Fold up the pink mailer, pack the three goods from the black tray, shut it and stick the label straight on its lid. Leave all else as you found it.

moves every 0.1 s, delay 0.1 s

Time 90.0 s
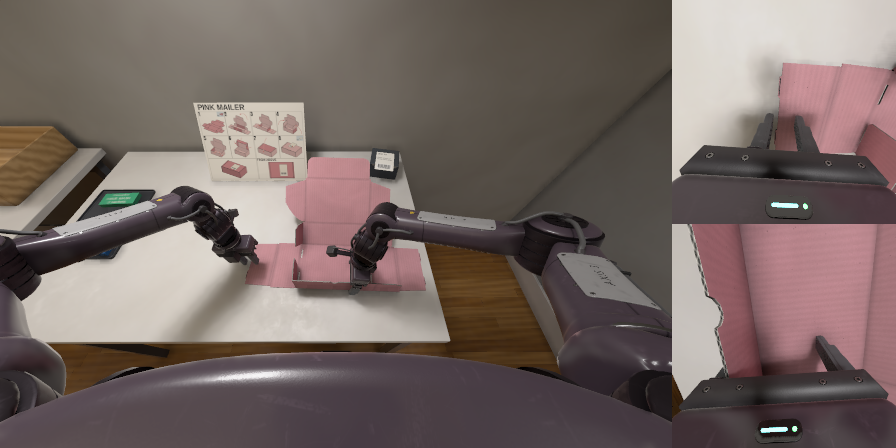C554 R512671323485599503504497600090e589580299 L430670336514599500599486497030e383568282 E500554

L508504500
L510504500
L511503500
L512503500
hold
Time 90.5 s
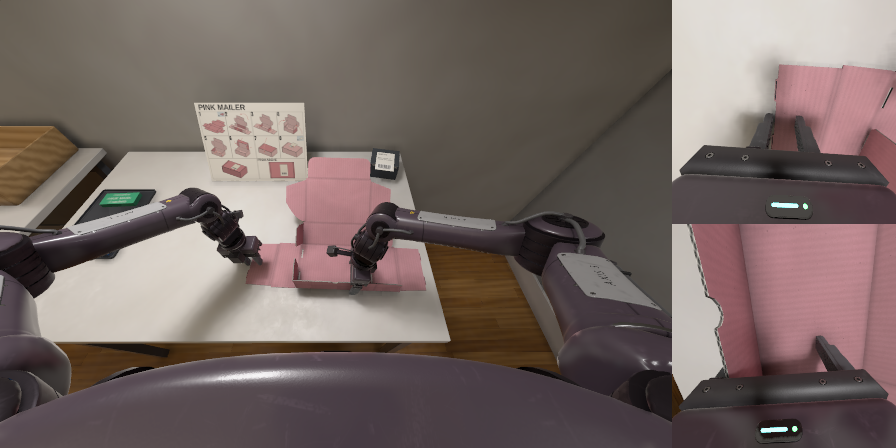C554 R512671323485599503504497600090e589580299 L432671336512599500599488497032e385569284 E500554

L508501500
L508499500
L508495500
L508490500
L509487500
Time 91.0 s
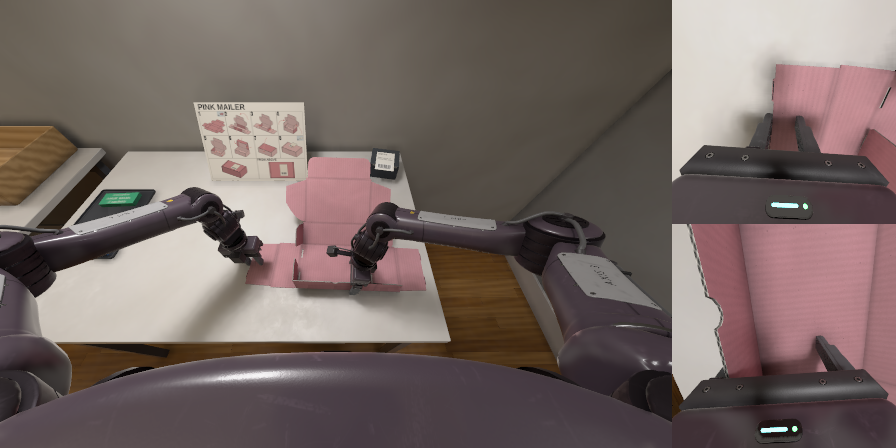C554 R512671323485599503504497600090e590580299 L432670336512599500599488497032e385568283 E500554

L511485500
L512484500
L513485499
L513488499
L511494499
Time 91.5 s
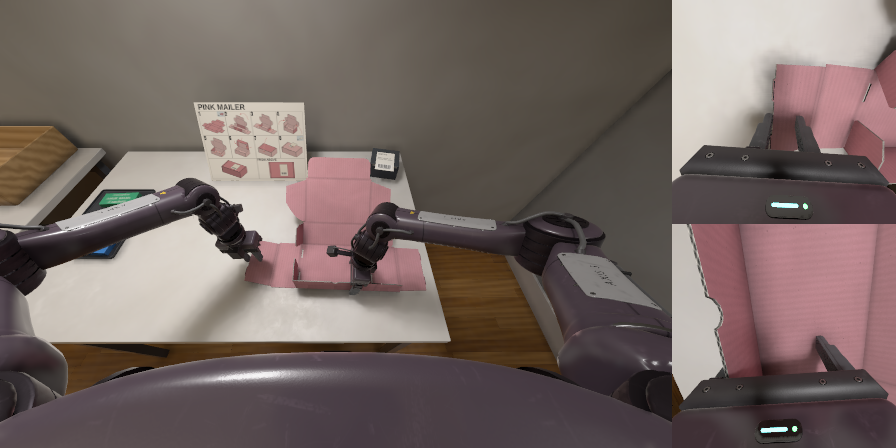C554 R512671323485599503504497600090e590580299 L434662336512599500599488497032e384566283 E500554

L508500500
L502508500
L497514500
L494517500
L493517500
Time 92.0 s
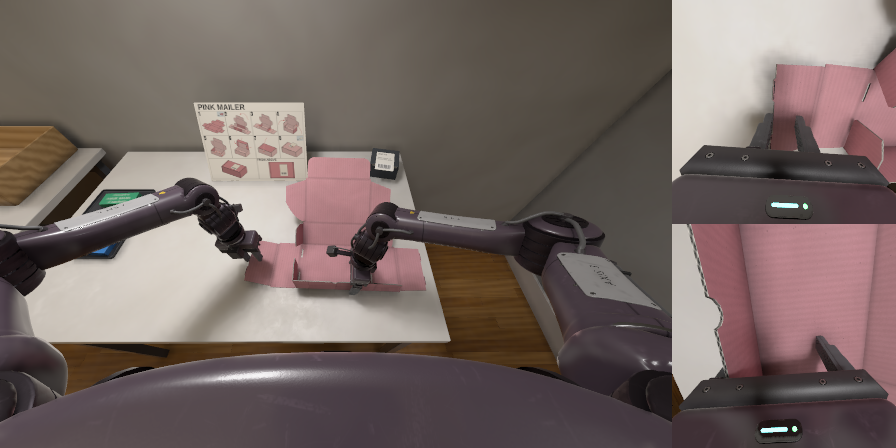C554 R512671323485599503504497600090e589580299 L433665336513599500599487496031e383567282 E500554

L496514500
L500510500
L505504500
L508499500
L510491500e502495505
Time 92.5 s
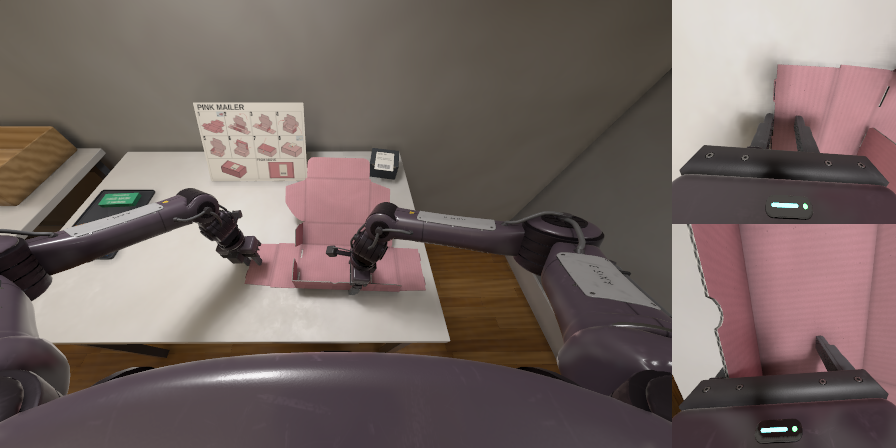C554 R512671323485599503504497600090e589580299 L432671336514599500599486497031e384569282 E500554

L513483500
L516480499
L519481499
L523484499
L527488499499501497507
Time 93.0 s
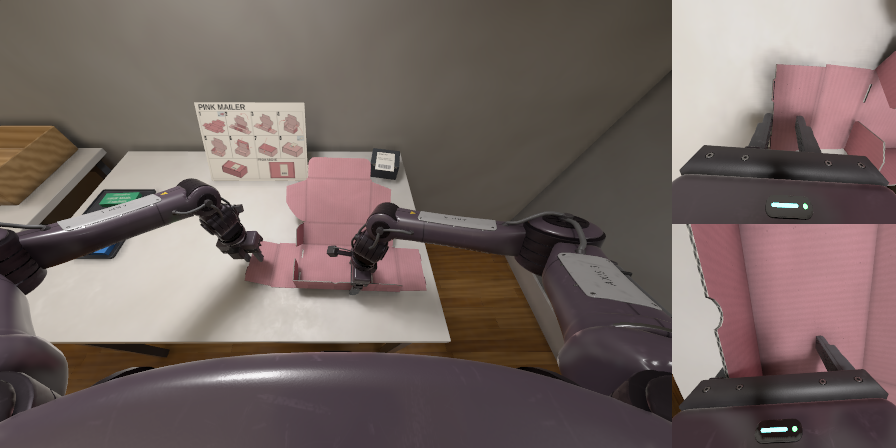C554 R513671323486599503505497600090e590580299 L435662336511599500599489497033e385566284 E500554

L528494499
L525498499
L522502499
L520506499500500500490
L511508499500500502500
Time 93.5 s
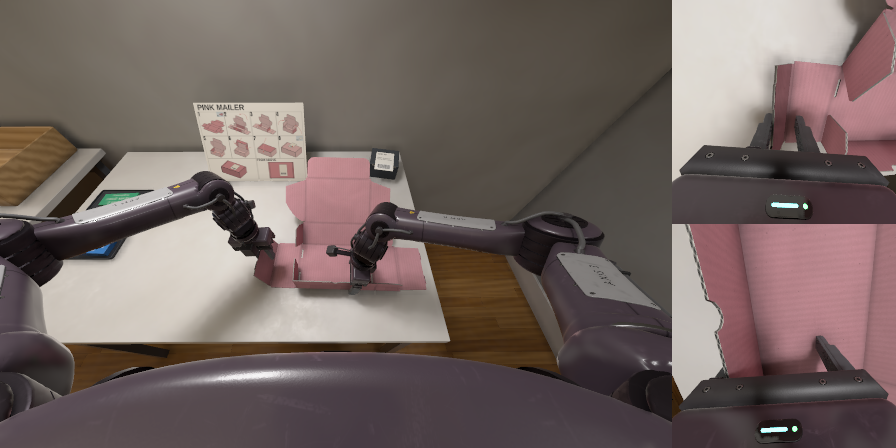C554 R512671323485599503505497600090e589580299 L447660335514599499599486496030e388568288 E500554

L500503500500500504500
L494502500500500504500
L494502501501500504473
L496501500
L500500500500500501500
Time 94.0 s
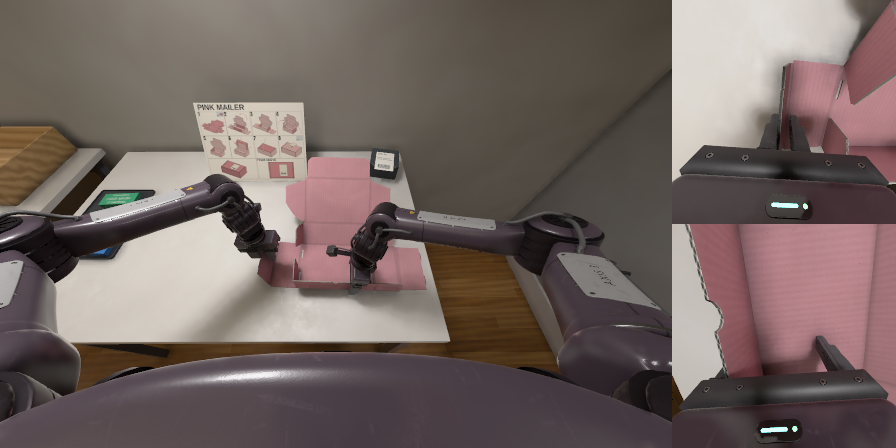C554 R512671323485599503505497600090e589580299 L446662335508600500600492496008e389568289 E500554

hold
hold
L498496500500500503500
L499491500500500505500
L501488500500500506500e507493510
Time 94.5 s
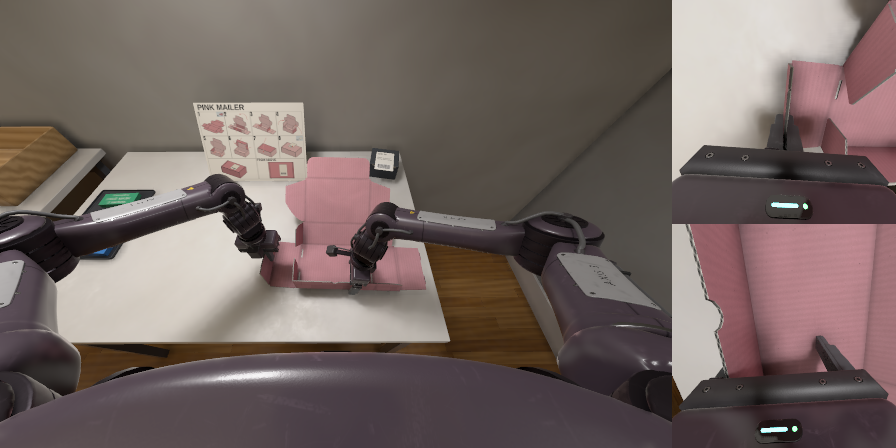C554 R512671323485599503505497600090e589580299 L447661335507600500600493496002e390568290 E500554

L502487500500500506500e509488513
L505485500500500507500e511485515
L507482499500500507500e514482517
L510482499500500507500e518480519
L513482499500500508500e523480521
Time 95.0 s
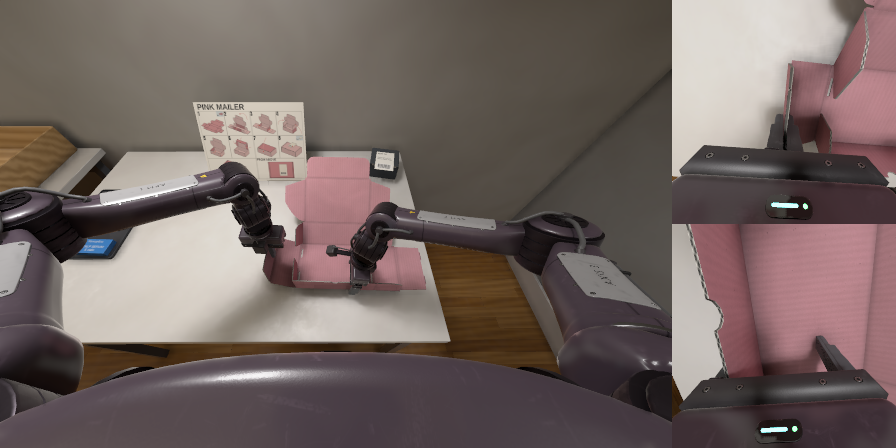C554 R512671323485599503504497600090e589579299 L450654335498600500600502497002e394561296 E500554

L518481499500500509500e529479523
L521482499500500509500e534477523
Re496503500 L524484499500500508500e540475522
L524488499500500508540e541475519
Re497504501 L516493499500501505540e530483513
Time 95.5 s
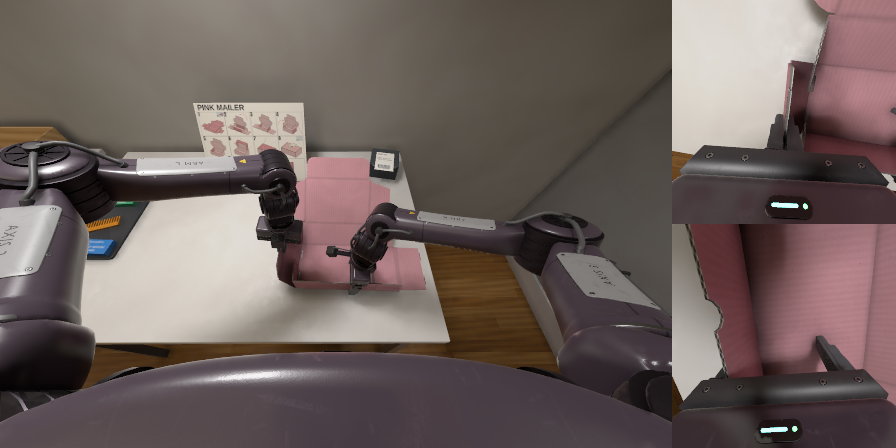C554 R511671323485599503504497600090e589579299 L460645334483599501598517497002e410550307 E500554

L504496499500501501540e509490503
L490500500500500495540e483489493
L478503500500500489539e462495483
L473502501499500484500e448501473
L473498501499500481500e443502464
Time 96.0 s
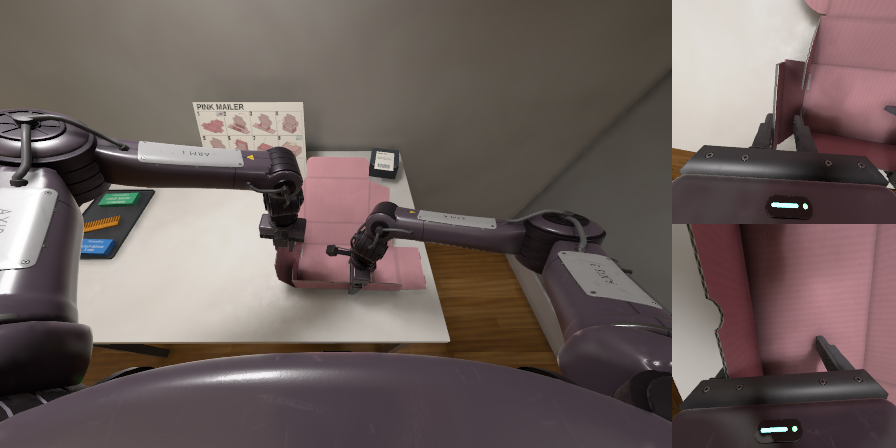C554 R511671323484599503504497600090e588579299 L459644334486599501599514497035e409543307 E500554

L476489501500501483500
L481480500500502487500
L495475499500508492500
L509476497501515497540
L526481495503524499540
